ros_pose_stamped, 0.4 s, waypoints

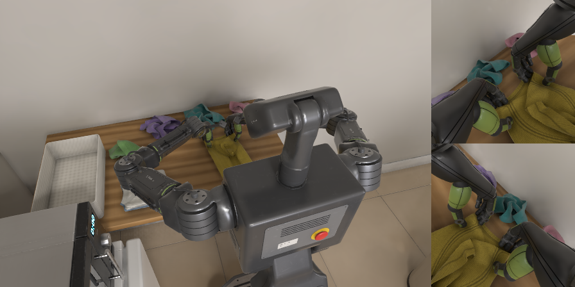R 576 -48 918, -4 16 -99, 92 40 2, 31, tips 15 23 124, 21 69 125, 4 69 125, -13 68 122, -28 71 109. L 572 52 918, -1 -18 -98, -96 28 -4, 27, tips 15 -25 125, 21 -66 126, 4 -68 126, -12 -69 121, -28 -72 110. Base. Camera -364 276 1863, 68 -18 -71, -29 -96 -3
right_pose: {position: {x: 0.5764, y: -0.0482, z: 0.9176}, orientation: {x: -0.547, y: -0.833, z: -0.056, w: 0.064}}
right_gripper: {position: 0.0308}
right_thumb: {thumb_x: 0.0150, thumb_y: 0.0230, thumb_z: 0.1243}
right_index: {index_x: 0.0209, index_y: 0.0689, index_z: 0.1254}
right_middle: {middle_x: 0.0041, middle_y: 0.0688, middle_z: 0.1253}
right_ring: {ring_x: -0.0128, ring_y: 0.0680, ring_z: 0.1220}
right_little: {little_x: -0.0280, little_y: 0.0706, little_z: 0.1092}
left_pose: {position: {x: 0.5724, y: 0.0524, z: 0.9183}, orientation: {x: 0.596, y: -0.798, z: 0.066, w: 0.059}}
left_gripper: {position: 0.0267}
left_thumb: {thumb_x: 0.0147, thumb_y: -0.0255, thumb_z: 0.1246}
left_index: {index_x: 0.0210, index_y: -0.0665, index_z: 0.1259}
left_middle: {middle_x: 0.0040, middle_y: -0.0678, middle_z: 0.1256}
left_ring: {ring_x: -0.0124, ring_y: -0.0689, ring_z: 0.1214}
left_little: {little_x: -0.0277, little_y: -0.0717, little_z: 0.1096}
base: {forward: 0.0000, left: 0.0000, turn_left: 0.000}

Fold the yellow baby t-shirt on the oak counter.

right_pose: {position: {x: 0.5692, y: -0.0518, z: 0.9112}, orientation: {x: -0.547, y: -0.833, z: -0.057, w: 0.063}}
right_gripper: {position: 0.0179}
right_thumb: {thumb_x: 0.0151, thumb_y: 0.0292, thumb_z: 0.1240}
right_index: {index_x: 0.0209, index_y: 0.0611, index_z: 0.1255}
right_middle: {middle_x: 0.0041, middle_y: 0.0611, middle_z: 0.1254}
right_ring: {ring_x: -0.0128, ring_y: 0.0585, ring_z: 0.1221}
right_little: {little_x: -0.0276, little_y: 0.0627, little_z: 0.1092}
left_pose: {position: {x: 0.5653, y: 0.0555, z: 0.9140}, orientation: {x: 0.596, y: -0.798, z: 0.066, w: 0.057}}
left_gripper: {position: 0.0101}
left_thumb: {thumb_x: 0.0149, thumb_y: -0.0329, thumb_z: 0.1246}
left_index: {index_x: 0.0210, index_y: -0.0552, index_z: 0.1261}
left_middle: {middle_x: 0.0040, middle_y: -0.0587, middle_z: 0.1257}
left_ring: {ring_x: -0.0124, ring_y: -0.0611, ring_z: 0.1214}
left_little: {little_x: -0.0278, little_y: -0.0637, little_z: 0.1097}
base: {forward: 0.0001, left: 0.0000, turn_left: 0.000}
